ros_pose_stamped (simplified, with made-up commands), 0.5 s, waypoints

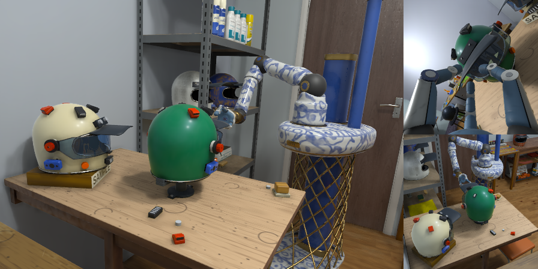R 439 -210 239, 94 35 4, 4 0 -100, 36, tips 0 -26 146, 23 13 146, -23 13 146. Base. Camera 1250 654 429, -63 -74 -21, -77 64 5
pose: {position: {x: 0.4392, y: -0.2103, z: 0.2394}, orientation: {x: -0.572, y: 0.391, z: -0.417, w: 0.589}}
gripper: {position: 0.0365}
thumb: {thumb_x: 0.0000, thumb_y: -0.0264, thumb_z: 0.1464}
index: {index_x: 0.0228, index_y: 0.0130, index_z: 0.1461}
middle: {middle_x: -0.0227, middle_y: 0.0128, middle_z: 0.1464}
base: {forward: 0.0000, left: 0.0000, turn_left: 0.000}

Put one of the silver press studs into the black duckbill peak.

pose: {position: {x: 0.4066, y: -0.2134, z: 0.2462}, orientation: {x: -0.638, y: 0.413, z: -0.382, w: 0.525}}
gripper: {position: 0.0277}
thumb: {thumb_x: 0.0000, thumb_y: -0.0214, thumb_z: 0.1464}
index: {index_x: 0.0198, index_y: 0.0110, index_z: 0.1461}
middle: {middle_x: -0.0178, middle_y: 0.0105, middle_z: 0.1459}
base: {forward: 0.0002, left: 0.0001, turn_left: 0.001}
